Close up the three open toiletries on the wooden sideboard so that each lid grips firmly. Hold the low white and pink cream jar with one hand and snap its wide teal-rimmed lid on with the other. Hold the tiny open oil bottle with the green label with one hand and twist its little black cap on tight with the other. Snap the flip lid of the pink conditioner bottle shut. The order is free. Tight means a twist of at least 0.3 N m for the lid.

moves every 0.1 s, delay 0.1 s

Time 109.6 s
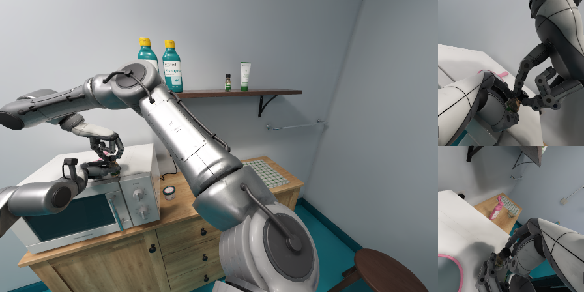C524 R395569371500600500592500539018t516533633i526573636m506560631r489546561e456507337 L394581371547534581587500450023t516468633i526429635m506428635r489453560e394584233

Rt499492500i500501500m501511503r500497507 Lt497475492i498515496
R501499498t500497500m501506502r500499506 Lt497474491i499513496m500513495
Rt500501500 Lt497473490
R501499499500495500500t500502501 Lt497473490
R501499499500487500500t500502501r500500501 Lt497473490
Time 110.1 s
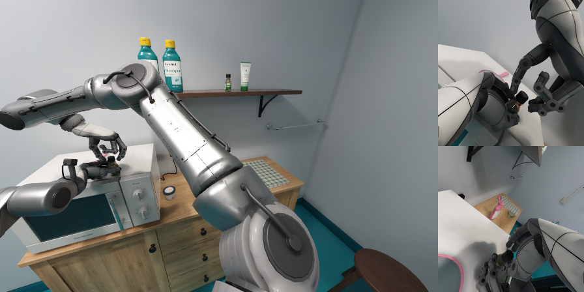C525 R395569371500600500592500540033t514525633i526575636m507574635r489544570e456507337 L394581371547534582587500450023t515469634i527431635m507429634r489453560e394584232

R501499499500479500500e510492504 Lt497473490
R502498499500472500500m500501500 Lt497473490
R502498499500463500500 Lt497473490
R502499500500455500500 Lt497473490
R502499500500450501500e541492521 Lt497473490
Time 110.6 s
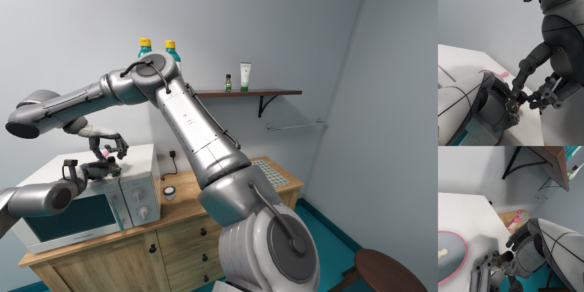C524 R395570372501600500561500579032t515526634i526575636m507575635r489544571e465502341 L394581371547534582587500450023t515469634i527431635m507429634r489453560e394584232

R502499500500448501500 Lt497473490
R502498500500452501500 Lt497473490
R502499500500459501500 Lt497473490
R501499499500473501500 Lt497473490
R500499498500488501500 Lt497473490
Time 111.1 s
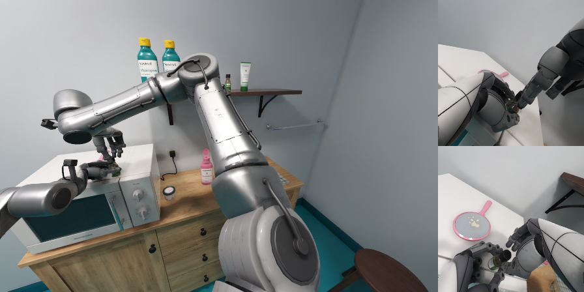C525 R395570372501600500488500599032t515527634i526575636m507575635r489544571e487501353 L394581371547534582587500450023t515469633i527431635m507429634r489453560e394584232

Lt497473490
Rt500501500i500499500 Lt497473490
Rt501505500i500496500m500497500 Lt497473490
Rt501508500i500492500m500493500 Lt497473490
Rt502510500i500490500m500490500 Lt497473490
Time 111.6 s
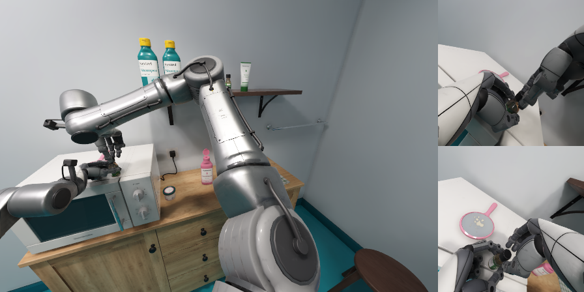C525 R395570372500600500477500597028t515529634i526572636m507573635r489544571e491502355 L394581371547534582587500450023t515469633i527431635m507429634r489453560e394584232

Rt500499500i500494500m500490501 Lt497473491
Rt500498499i500497499m500496500 Lt497474491
Rt501504499i500497499m500500499 Lt497474491
R501499499t502519495i499493498m500497497r500500499 Lt497473491
Rt503529491i498489497m499491496r500500497e496498497 Lt497473491
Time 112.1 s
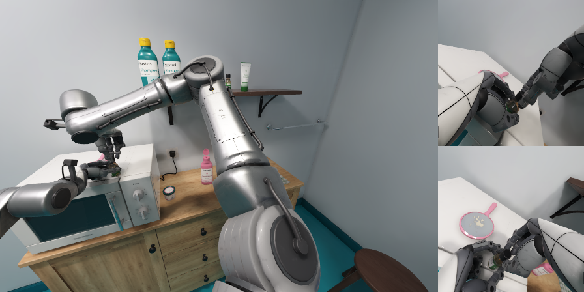C525 R395570372500600500478500597018t515531634i526565635m507564635r489544571e491502355 L394581371547534582587500450023t515469633i527431635m507429634r489453560e394584232

Rt504533488i497484495m499488495 Lt497474491
Rt503529488i496482493m499492496r500500497 Lt497474491
Rt503527489i496479492m500496498r500500497 Lt497475491
Rt502523491i496481493m500500501r500500497 Lt497475491
Rt502521493i497482494m500502502r500501497 Lt497475491i497515495
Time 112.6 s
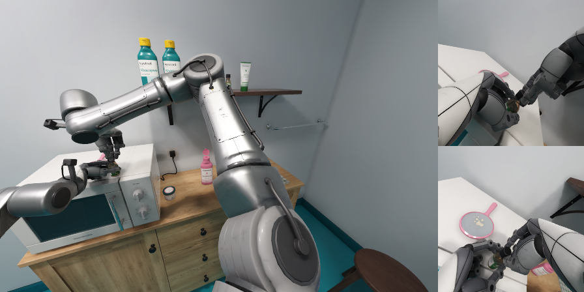C525 R395570372500600500477500597007t516538634i527568637m506552629r489544566e491501354 L394581371547534582587499450023t516468633i527429635m507428635r489453560e394584232

Rt501519493i496483494r500501497 Lt497475491
Rt501516495i497485495m500503501 Lt497475491
Rt500508498i498493498m500501500r500499500 Lt497475491
Rt500501500i501500500m500499499r500499502 Lt497475491
Rt500501499i500501500 Lt497475491
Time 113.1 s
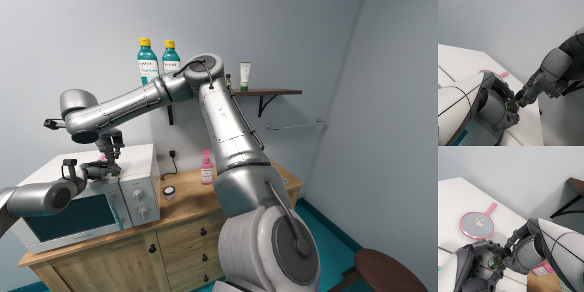C525 R395570372500600500477500597010t516535634i526568637m506555631r489544563e491501354 L394581371547534581587500450023t516468633i526430635m507428635r489453560e394584232

Rt500501499i500501500m500499500 Lt497475491
Rt500501499i500502500m500501500 Lt497475491
Rt500501499i500502500m500502500 Lt497475491
Rt500497500i500505500m500507501 Lt497475491
Rt499493500i499506499m500514503r500500503 Lt497475491
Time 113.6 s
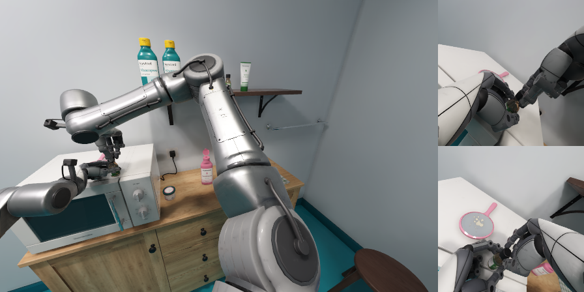C525 R395570372500600500478500597014t516533634i527571637m506555630r489544565e490501354 L394581371547534582587500450023t516468633i526430635m507428635r489453560e394584232

Rt499492500m501516504r500500505 Lt497475491
Ri499502499m501512503r500500505 Lt497475491i498513496
Rt500499500m501507502 Lt497474491
Ri500499500r500500502 Lt497474491
R499499498t500502500 Lt497474491
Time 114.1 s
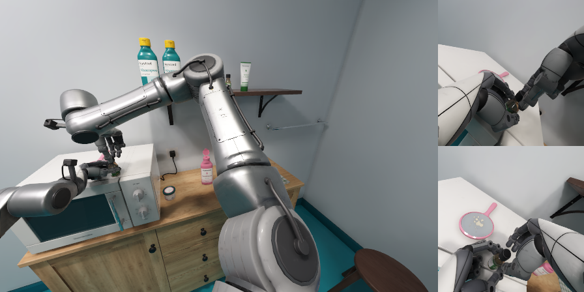C525 R395570372500600500478500597034t514525634i526576635m507574635r489544570e490501354 L394581371547534582587500450023t515468633i527431635m507428635r489453560e394584232

R496499497t500501500 Lt497474491
R496499496t501504500i500496500m500496500 Lt497474491
Rt501507500i500493500m500493500 Lt497474491
Rt502510500i500490500m500490500 Lt497474491
Rt500502500i500494500m500495500 Lt497474491
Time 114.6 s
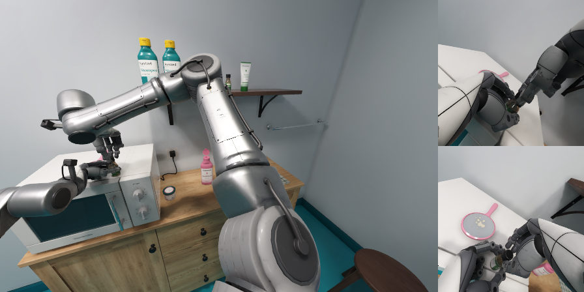C525 R394570372500600500478500597026t515529634i526572636m507571635r489544571e489501354 L394581371547534582587500450023t515469633i527431635m507429635r489453560e394584232

Rt500497500i500494500m500495500 Lt497474491
Rt501507498i499496499m500498499 Lt497474491
Rt502520494i498492497m499493496r500500497 Lt497474491
Rt503529490i498490495m499490494 Lt497474491
Rt502522493i498491496m499493497r500500497 Lt497474491
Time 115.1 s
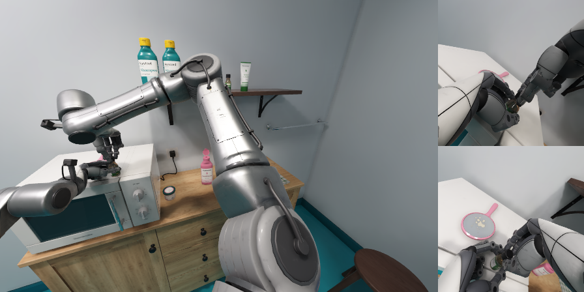C525 R394570371500600500478500597015t516532634i526565636m506562634r489544570e489501353 L394581371547534582587500450023t515468633i527430635m507428635r489453560e394584232

Rt502521493i498489496r500500497 Lt497475491
Rt502523492i498487496m500492497r500500497 Lt497475491
R500498499t502526491i498486496m500491496r500500497 Lt497475491
Rt503529489i497485494m500490495r500501497 Lt497475491
R501498499500506500500t503529489i497485494r500501497 Lt496475491
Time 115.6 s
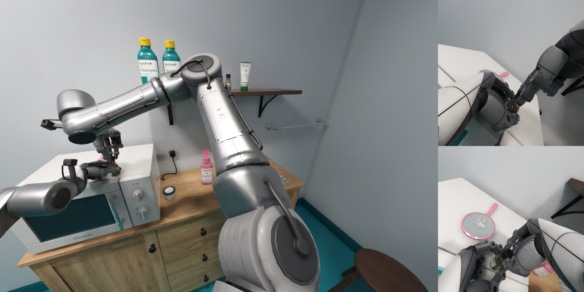C525 R394570372500600500478500597014t516533634i526565636m506562634r489544565e489501353 L394581371547534582587500450023t516468633i527430635m507428635r489453560e394584232

R501498498500516500500t503529489r500501497 Lt496475491
R500498497500526500500t502529489r500501497 Lt496475491
R499498497500533500500t502529489 Lt496475491
R499498497501533500500t502528489r500501499e464499481 Lt496475492m499515494
R500499497501529499500t502528489r500501499 Lt496476492
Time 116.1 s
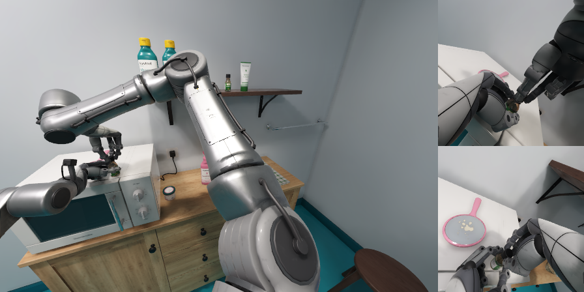C525 R394570371499600499516501599014t516534634i527565635m507562634r489545561e481500349 L394581371547534581586500450023t516468633i527430635m507428635r489453560e394584232

R501499498500521499500t502528489 Lt496476492i497514495
Rt502527489i496484494m499492496 Lt496478493i497513496m499516494
R502499500501503500500t502527490 Lt495481493i498512497
Rt502526490m500492496 Lt495481493m499512495
Rt502526490i497482493 Lt494482493
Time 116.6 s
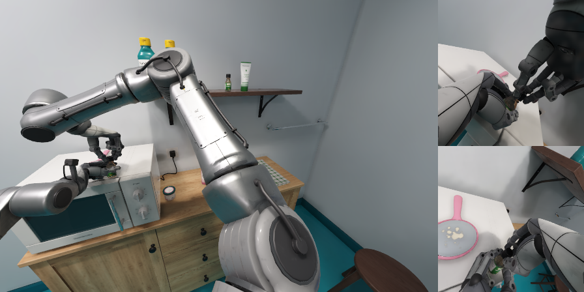C525 R394570371500600499539501592013t516535633i526567636m506561634r489546560e473500345 L395581371547534581586500450011t517462632i525435634m507434634r489453560e394584232

R501499499501507499500t501526490 Lt494484495
R501499499501517499500t501526490 Lt493486495i498509497m500509496
R500499499501524500500t501526490 Lt493487495i498508497
R500499499501527500500t501526490 Lt493489496i499507498m500507497
R501499500501521499500t501525490e477508488 Lt493491497i499507498m500506498
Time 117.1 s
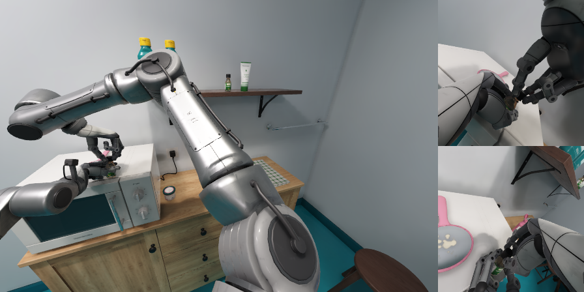C525 R393569370499600499560501580013t516535633i527567636m507561634r489546560e468501342 L395581371547534581586500450008t517460632i525436634m507436633r489453560e395584233

R502499500501510499500t501525490 Lt494492498m500505498
Rt501525490 Lt494493498
R503499500t501526490 Lt494493498i499506498
Rt501526490 Lt495495499i499505499m500504499
Rt501526491 Lt497497499i500502499m500502499
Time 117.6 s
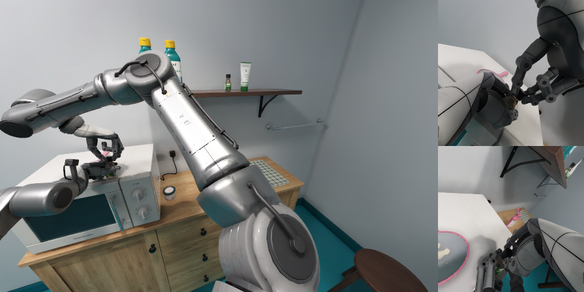C525 R393570370500600499570501571013t516535633i527566636m507561634r489546560e463502339 L395581371547534581586500450008t517460632i526436634m507436633r489453560e394584233

Rt501526491i495482493m499492497 Lt500500499i499500500m500500499
Rt501526490 Lt500500499i500500499m500500499
Rt501527490 Lt500501500i499500500m500500499
Rt501526490m500493496 Li500500499m500500499
Rt501526490 Lt500502500i500499500m500499499
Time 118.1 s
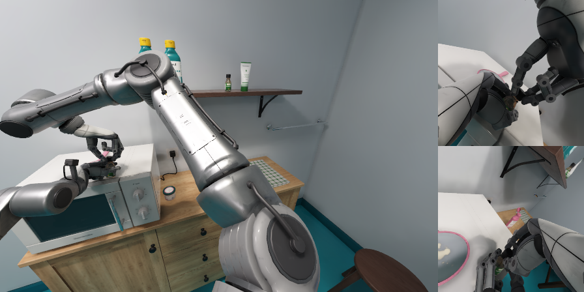C525 R393570370500600499570501571013t516535633i525567636m506560634r489546560e463502339 L395581371547534581586500450012t517462632i526434635m507434634r489453560e395584232

Rt501526490 Lt499505500i500495500m500495499r500501501
Rt501526490 Lt498512501i500489500m499490500r500502505
Rt501526490 Lt497518501i500484500m499486500r500503507
Rt500526490 Lt498514501m499486500r500503507
Rt500526490 Lt499507501i500495501m500493501r500501506
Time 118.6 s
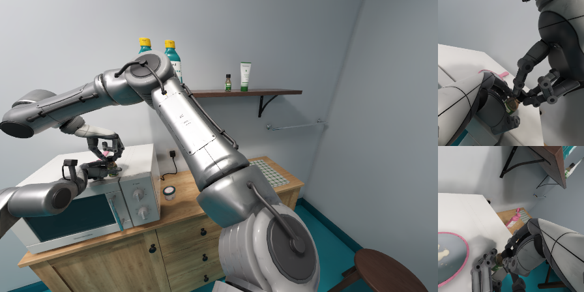C525 R394570371500600500570500571013t516535633i525567636m506561634r489546560e463502339 L394581371547534582587500450041t514477633i526420635m507420634r489456566e394584232

Rt500526490m500493497 Lm500500501
Rt500526490 L501497498
Rt500526490 L501496498r500500501
Rt500526490
Rt500526490i497481492
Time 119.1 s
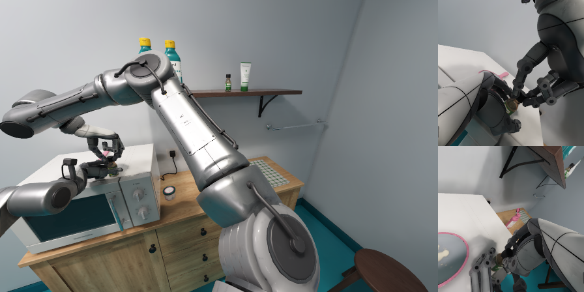C525 R394570371500600500570500571013t516535633i525567636m506561634r489546560e463502339 L394581371547534582587500450047t513481634i526418636m506417635r489456571e394584232

Rt499526490 L502498498
Rt499526490
Rt499526490
Rt499526490
Rt499526490 L500499497
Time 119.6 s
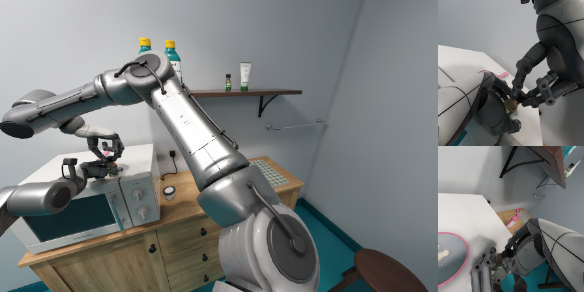C525 R394570371500600500570500571013t516535633i525567636m506561634r489546560e463502339 L394580371547534582587500450047t513481634i526418636m506417635r489457571e394584232

R500499497t499526490 L498499496
R499499495t498526490 L497499494
R499499494t498526490 L496499493
R500498495t498518494i499486495m500495498 L497499494
Rt499505499i500496499m500499500 L499498496
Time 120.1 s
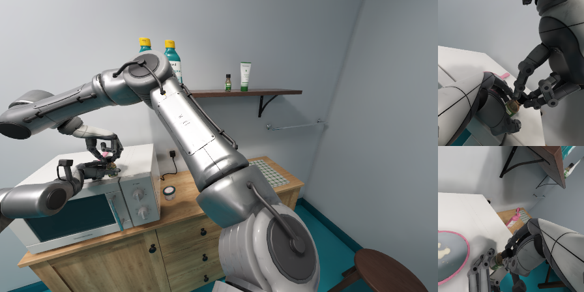C525 R393570370500600500571500571013t516535633i525567636m506561634r489546560e462502339 L392580369547534582587500450047t513481634i526418636m506417635r489457571e393584231

R501499498t500499500i499500500m500501500
Ri499501500
Ri499501500m500501500 L501499498
Rt500500499i500501500m500501500
Rt500497500i499503500m500504500
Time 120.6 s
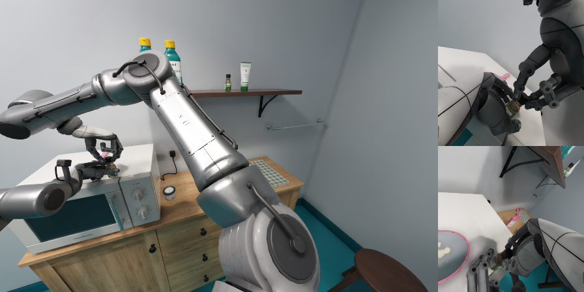C525 R393570369500600500570500571017t516532634i525569636m506562634r489546560e462502339 L392580369547534582587500450047t513481634i526418636m506417635r489457571e393584230

Rt499493500i500507499m500512500r500499504
Rm501512501r500497506
Ri501503500m501508501r500497507
R501498498500495500500r500499506
R501498499500477500500t500501500r500500505
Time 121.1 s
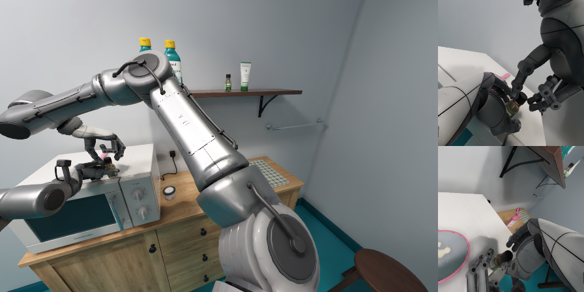C525 R393570369500600500570500571033t515526633i525575635m507574635r489543566e462502339 L392580369547534582587500450047t513481634i526418636m506417635r489457571e393584230

R501498499500458500500t500501501
R502499499500449501500r500500502e541494523
R502499498500452501500
R501498497500470501500
hold
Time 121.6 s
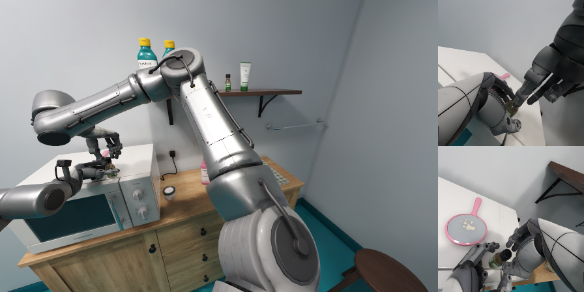C525 R393570369500600500506500600032t515527634i526575636m507575635r489543571e478499348 L392580369547534582587500450047t513481634i526418636m506417635r489457571e392584230

hold
R500499498500500500500
R501499498 Lt500498500i500502500m500502500
R499499497 L501497496t500496500i499502500m500501500
R497499496 L499497495t501491498i499505499m500504499r500500499
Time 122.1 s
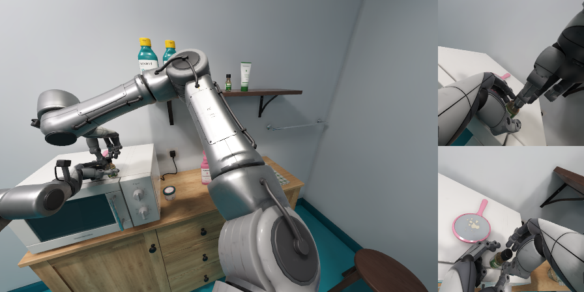C525 R393570369500600500502500600032t515527634i526575636m507575635r489543571e482499349 L392580369547533582587500450046t513480634i526418636m506418635r489457571e393584230

Lt500498500i500503500m500502500r500500501
R499499498 Lt501497500i500506500m500505500
Lt500498501i500507501m500507501r500500501
L502498498i500505500m500509500
Lt501496500i500505500m500505500
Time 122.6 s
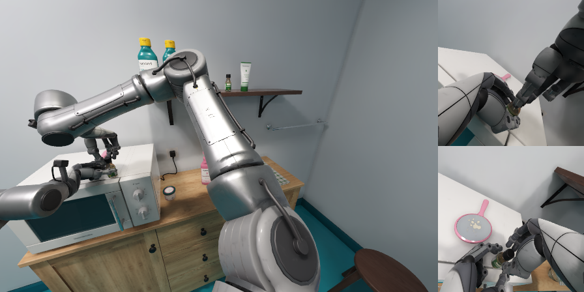C525 R392570369500600500502500600032t515527634i526575636m507575635r489543571e480500349 L391580368547534582587500450031t515474634i525427636m506426635r489457572e392584230

Lt500498500m500501500
Lt501486497i499507498m500505498r500500498
Lt502476493i499511497m500510496r500500497
L501499498t503473491i498512496m500512495r500500497
Lt502475492i498513496m500512496r500500497
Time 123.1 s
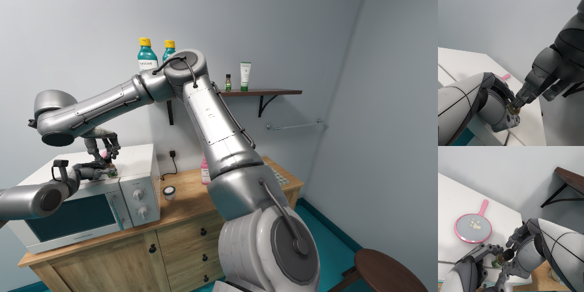C525 R392570369500600500502500600032t515527634i526575636m507575635r489543571e480500349 L391580368547534582587500450026t515471634i526430635m507428635r489457569e392584229

Lt502477493r500500497
L501500498t502479493m499511496r500500497
L501501498t502480494i499511497m499510496r500499497
Lt501481495m499509497r500499497
L501501498t501482495i499510497r500499497
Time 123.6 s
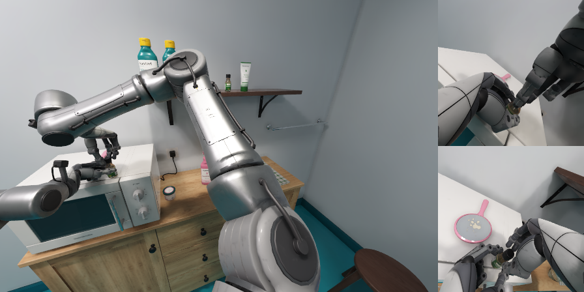C525 R392570369500600500502500600032t515527634i526575636m507575635r489543571e480500349 L391580368547533582587500450025t515471634i526430635m506429635r489456565e392584230

Lt501483495m500508497r500499497
Lt501483496i498509498
Lt501484496r500499498
Rt500503500i500497500m500499501 Lt501484496r500499499
Rt501506500i500494500m500495501 Lt501484496i499508498m500507498r500499499
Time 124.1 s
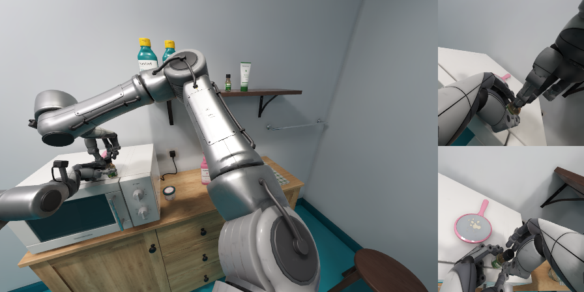C524 R392570369500600500502500600032t515527634i526575636m507575635r489543571e480500349 L391580368547533582587500450026t515471634i526430636m507429635r489454561e392584230

Rt502509500i500491500m500492500 Lt501485496
Rt501505500i500494500 Lt501485496
Rt501505500i500494500m500494500 Lt501486497
Rt500502499i500498499m500499499 Lt501486497i498507498
Rt501513496i499493498m500494498r500500499 Lt501486497m499506498
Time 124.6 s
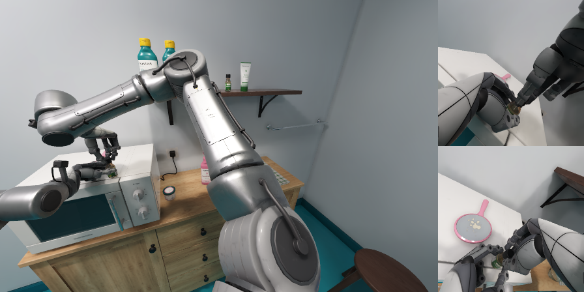C524 R392570369500600500502500600018t516533635i526567636m507567636r489543571e480500349 L391580368547533582587500450026t515472634i526430636m507428635r489454560e392584230

Rt503524491i498488495m499490495r500500497 Lt501486497
R500498498500502500500t503529489i497485495m499487494 Lt501487497
R500498498500512500500t503529489m499487494r500500497 Lt501487497
R500498498500521500500t503529488i497484494r500500497 Lt501487497
R500498498500526500500t503528489r500500497 L501501498t501486497
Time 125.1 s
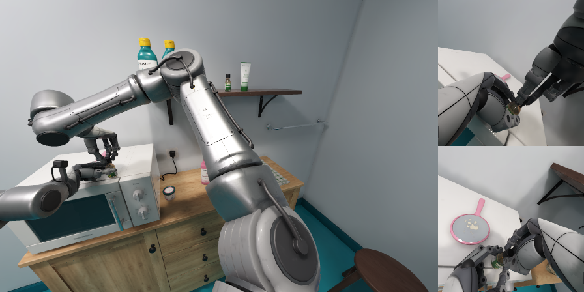C525 R392570369500600500513500599015t516536634i526566636m506566635r489544568e478500348 L391580368547533582587500450026t515472634i526430636m507428635r489454560e392584229

R500498498500524500500t503527489r500501497e474502485 Lt501486497
R501498498501515500500t502527489r500501497 Lt501486497i499508498m500507498
Rt502526490i497485495m500488495r500501497 Lt501487497
Rt502525490i497486495m500489495r500501497 Lt501488497
R502499499500500499500t502525490 Lt501489497
